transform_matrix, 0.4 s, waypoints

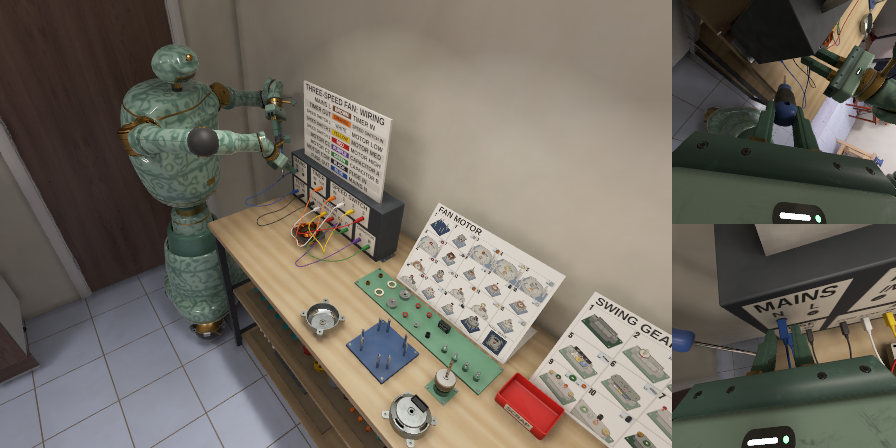R 497 94 163, 37 55 -75, 83 -56 0, 22. L 382 217 250, 31 -54 -78, -7 -83 55, 24. Base. Camera 1081 -1178 932, -23 77 -60, 95 31 4
right matrix: 0.424 0.827 0.369 0.497 0.620 -0.562 0.548 0.094 0.661 -0.003 -0.751 0.163; gripper: 0.022
left matrix: 0.947 -0.071 0.314 0.382 0.118 -0.831 -0.543 0.217 0.300 0.551 -0.779 0.250; gripper: 0.024
base: 0.000 0.000 0.000

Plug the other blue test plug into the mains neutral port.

right matrix: 0.378 0.868 0.322 0.482 0.656 -0.497 0.568 0.036 0.653 -0.004 -0.757 0.212; gripper: 0.035
left matrix: 0.820 -0.549 0.159 0.386 -0.320 -0.671 -0.669 0.144 0.474 0.498 -0.726 0.264; gripper: 0.014
